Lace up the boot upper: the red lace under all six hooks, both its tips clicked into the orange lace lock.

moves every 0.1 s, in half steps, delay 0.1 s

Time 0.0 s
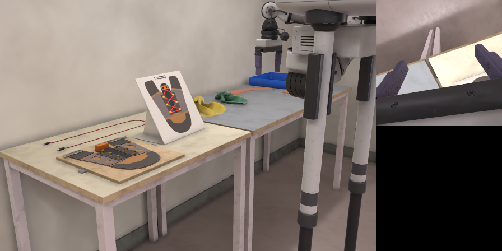C516 R575559632501600499426500432110e660521607

hold
E499510
E496535
E493566
E491589
E491592
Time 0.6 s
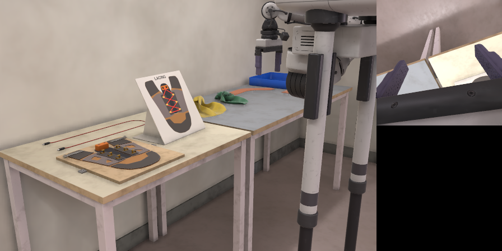C516 R575559632501600499426500432110e660521607

E493574
hold
hold
hold
hold
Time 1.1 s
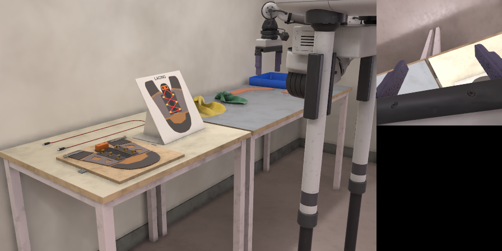C516 R575559632501600499426500432110e660521607

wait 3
B501501500
B505505502
B510511504
B516518506
B521524508
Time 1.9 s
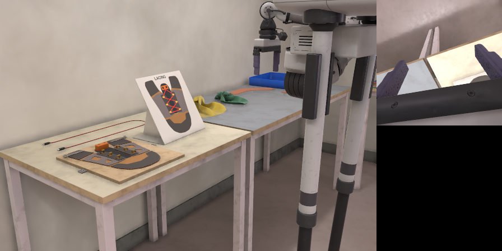C516 R572559631500600499427500432110e657521607

B526529510
B530533512
B533537513
B535540514
B537542514
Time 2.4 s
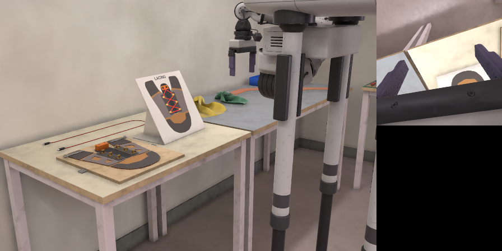C516 R543559628501600499430500429110e625521608

B538543515
B538543515
B536541514
B534539513
B532536512
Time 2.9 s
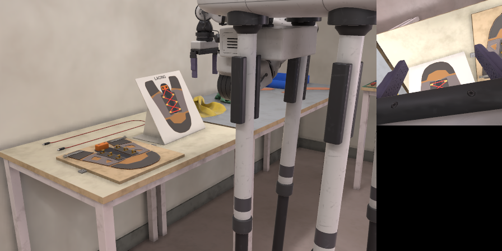C516 R510559622501600499433500425110e597521606

B529532511
B524527510
B519522508
B514516506
B509510503
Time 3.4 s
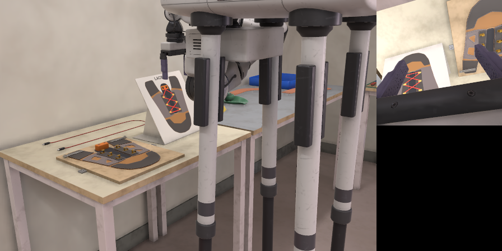C516 R483559617501600499436500423110e569521604

hold
hold
R497502500500502500500
R467512501500510500500
R435524505500520500500e448492544
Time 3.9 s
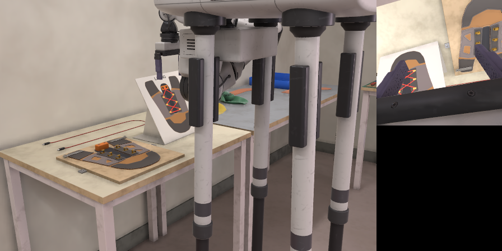C516 R481559616501600499436500423110e568521604

R413534505500528500500e428498561
R404538507500532500500e415508567
R401538506500532500500e409514565
R400538504501532502500e409510555
R400538504501532502500e405520553
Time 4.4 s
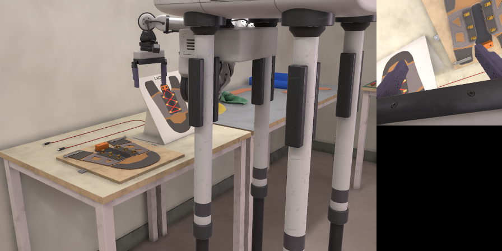C516 R459567617501600499419500441110e548521619

R400538504501534502500e402520545
R400540507501534502500e404508531
R400538507501532502500
R401536506501532502500e404520524
R401538506501532502500e404538524
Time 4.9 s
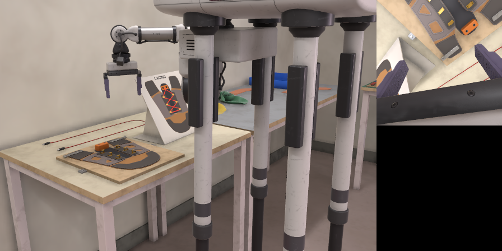C516 R432577619501600499405501468110e522523629

R400542507500534503500e403534515
R400542507501534502500
R404542507501534502500
R407548507501534502500
R410556508501534502500
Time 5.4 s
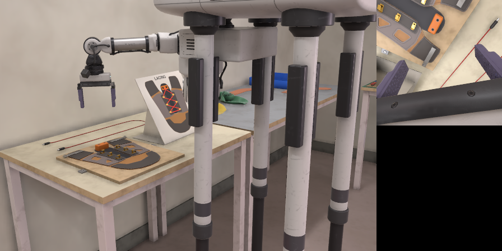C516 R406588620501600499400501498110e496530632

R413560505501534502480
R420562505501534502500
R430564505501536502460
R439566507501536502460
R443570506501536502460
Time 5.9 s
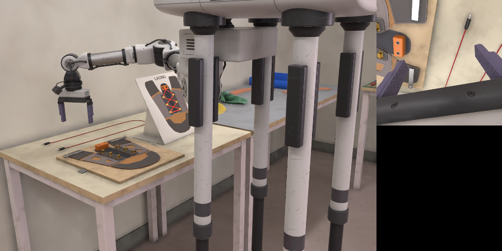C516 R384604621501600500404501529110e474539628

R446576504501536502460
R449578504501536502460
R459570504501532502460
R469556505501526502460
R482532503501514502462
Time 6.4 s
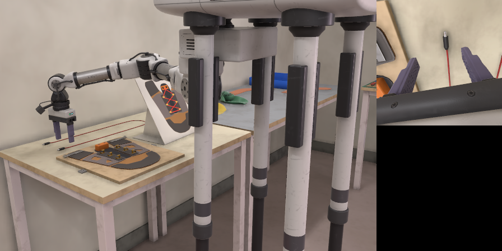C516 R371623622501600500419501558066e460550622

hold
hold
hold
hold
hold
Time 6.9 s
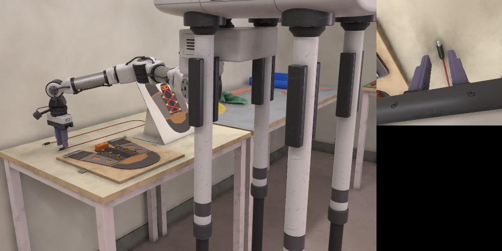C516 R368627622500600500422500563028e458553621

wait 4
R497502500500502500497
R496508501500502500497
R496510501500502500500
R497510500500502500500
R497510500
R499512498
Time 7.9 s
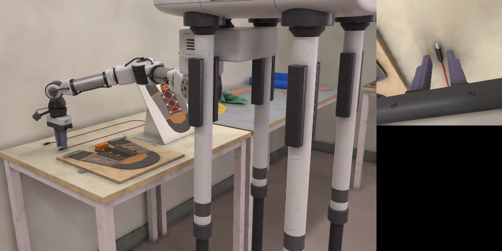C516 R367629622500600500424500564025e457554620

R500510500
R500510500
R500508500
R500508500
R500508500
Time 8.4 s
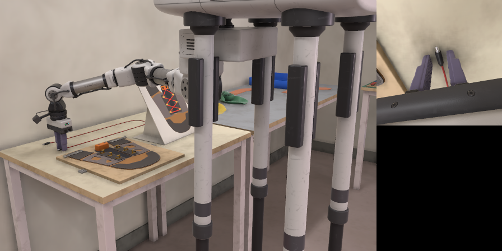C516 R367631622500600500424500565025e457555620

R500500500
hold
hold
R500500500
hold
hold
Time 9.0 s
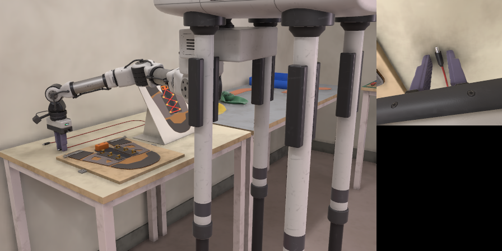C516 R367631622500600500424500565025e456555620

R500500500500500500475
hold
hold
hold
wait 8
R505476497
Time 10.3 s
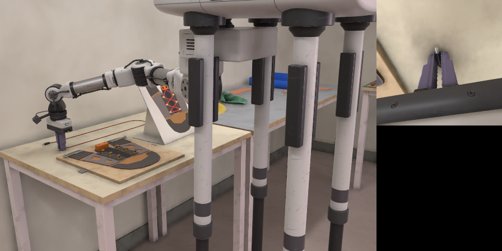C516 R367631622500600500424500565008e456555620

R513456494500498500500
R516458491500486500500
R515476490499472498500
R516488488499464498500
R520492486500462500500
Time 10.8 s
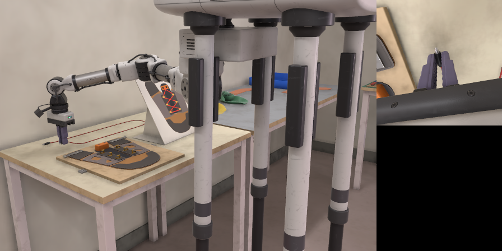C516 R370623620500600500415500553010e460551622

R524494485500462500500
R524498483500462500500
R524500483499462498500
R524498483499462498500
R526498484499462498500
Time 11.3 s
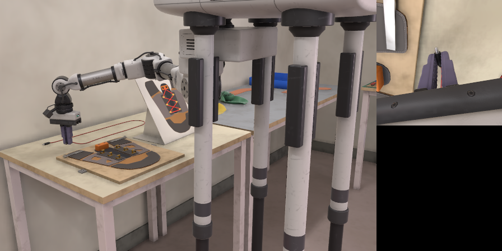C516 R377623616500600500402500521008e466549625

R526500484500462500500
R527500483500462500500
R528498485500462500500
R531498485499462498500
R533500484499462498500
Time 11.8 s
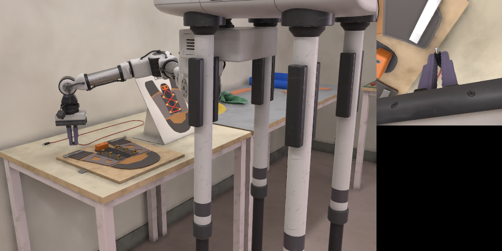C516 R384622612500600500401500485008e472548628

R534502483500462500500
R534502486500462500500
R534502486500462500500
R534500486499462498500
R536500485499462498500
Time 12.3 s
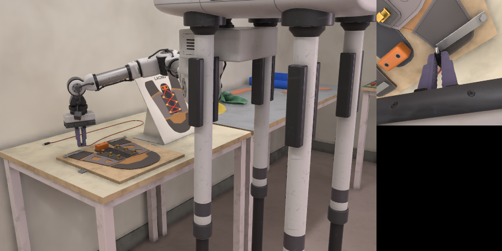C516 R393623608499600500412500452008e479547631

R536500482500464500500
R541500476500470500500
R550498467499476498500
R557498460499480498500
R561496462500482500500
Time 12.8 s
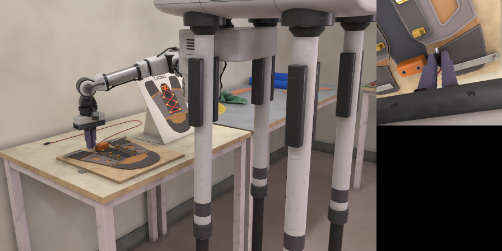C516 R405622601500600500429500429008e487546633

R562498491500486500500
R558498527500492500500
R553500551
R547500563
R542500563499500498500e560506502
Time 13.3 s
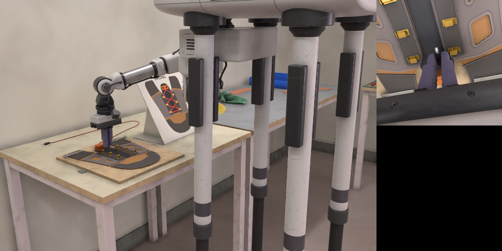C516 R420622605499600500436500423008e502544635

R540500560
R540502550
R538506539
R533514523
R526520509
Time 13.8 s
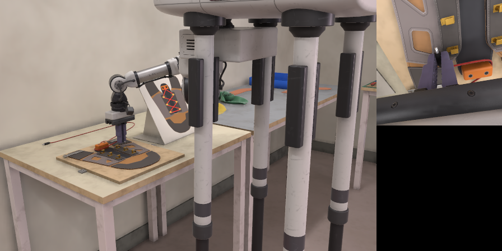C516 R430623619500600499436499423008e517544635

R516516501
hold
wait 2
R501502502
R501504502
R501508502
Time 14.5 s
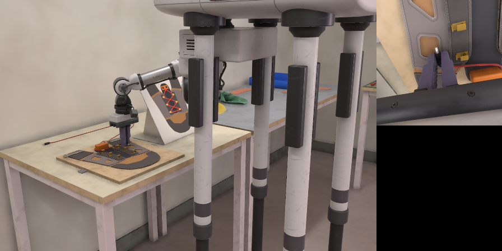C516 R433626619500600500436500423008e520545635

R500508500
R500508500
R500508500
R502508499
R500500500
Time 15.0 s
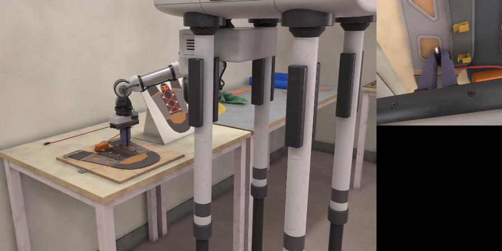C516 R433627619500600500436500423008e520546635

hold
hold
hold
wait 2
R511496485
R521492471
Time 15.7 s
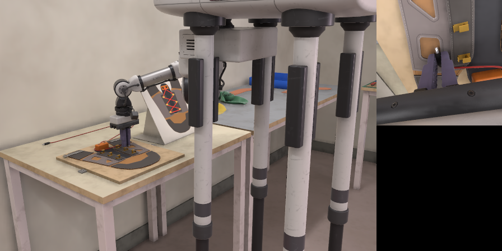C516 R434627619500600500436500423008e520546635

R527492466
R529496468
R529498468
R524498471
R507488478
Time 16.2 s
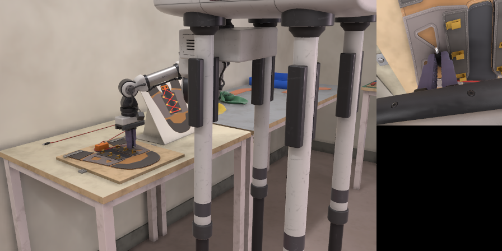C516 R441626610500600500436500423008e525544634

R487480485500502500500
R465484481500504500500
R449492473500506500500
R441498461
R442500453
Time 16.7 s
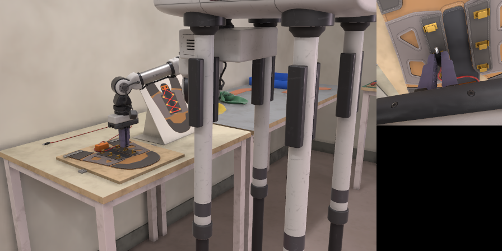C516 R434623604500600500433500425008e519543634

R448500451
R458500458
R475500476498500501500
R491500491
hold
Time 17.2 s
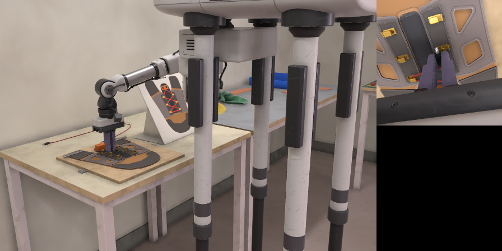C516 R423623594500600500433500425008e502544635

hold
R487500485500498500500
R476502466500496500500
R474506457502494499500
R483510458
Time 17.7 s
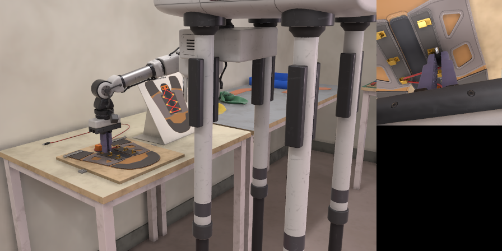C516 R420623590500600500435500424008e498544635

R502514462500498500500
R521514463
R533510467
R538502471
R539500472
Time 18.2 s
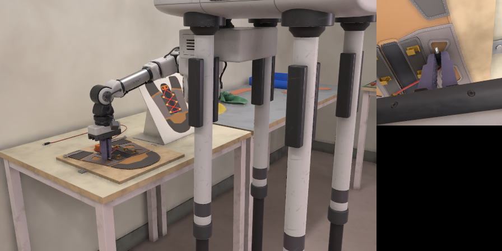C516 R424626580500600500436500423008e493545634

R535498477
R525488494
R516480516500502500500
R512484538500506500500
R517492554499508498500
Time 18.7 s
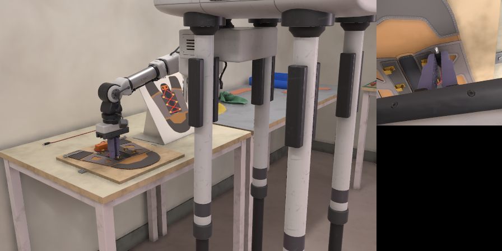C516 R431623579500600501435500424008e498543635

R526496560500506500500e568502503
R534498559500504500500
R540500557500504500500
R539502556500506500500
R537502549502514499500
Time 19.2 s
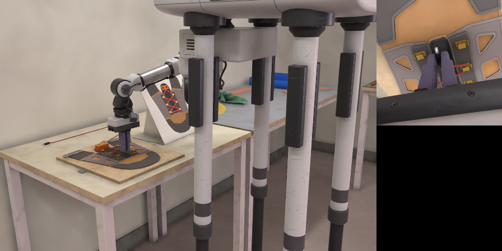C516 R439623595500600500431500427008e516542635

R537502542502522499500
R536506531500526500500
R534510517500528500500
R531512502500532500500
R526514492500534500500
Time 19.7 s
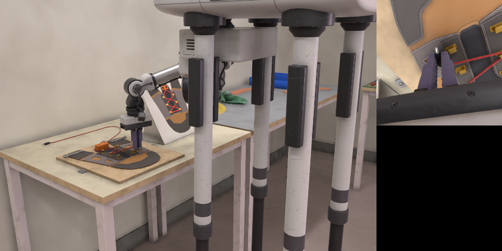C516 R448624603500600500417500444008e530541632

R522510482500536500500
R519504475500536500500
R512500472500536500500
R506500471500536500500
R501500470498534501500
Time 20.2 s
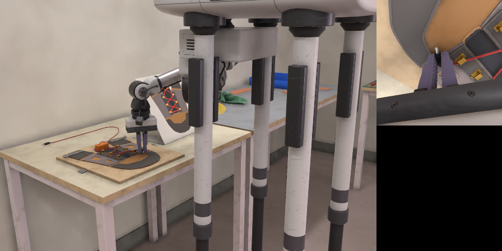C516 R453626597500600501403500477008e533542631

R498498470498534501500
R491490477499536498500
R482484486499536498500
R477486489500536500500
R476490487500536500500
